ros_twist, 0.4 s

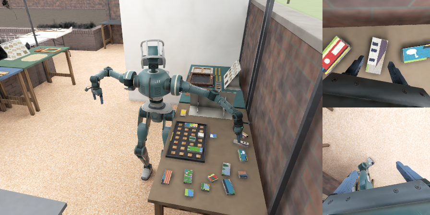R 198 -476 1045, -1 1 -100, -50 -87 0, 110. L 230 773 872, 8 24 -97, 97 -24 2, 70. Base. Camera 1744 532 1983, -83 -23 -50, -26 97 -1

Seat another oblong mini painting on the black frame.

right_twist: {linear: {x: 0.000, y: 0.000, z: 0.000}, angular: {x: 0.00, y: 0.00, z: 0.00}}
right_gripper: {position: 0.110}
left_twist: {linear: {x: 0.005, y: 0.013, z: -0.050}, angular: {x: 0.00, y: 0.00, z: 0.02}}
left_gripper: {position: 0.070}
cmd_vel: {linear: {x: 0.000, y: 0.000}, angular: {z: 0.000}}
